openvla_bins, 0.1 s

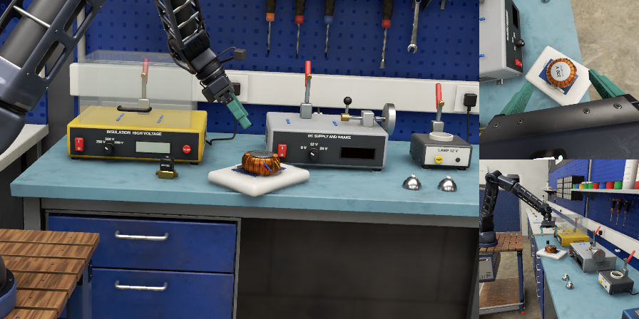R 10 -101 1615, 58 78 24, 4 26 -97, 110. Camera 483, 5 -97 -26

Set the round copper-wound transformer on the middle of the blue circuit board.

done
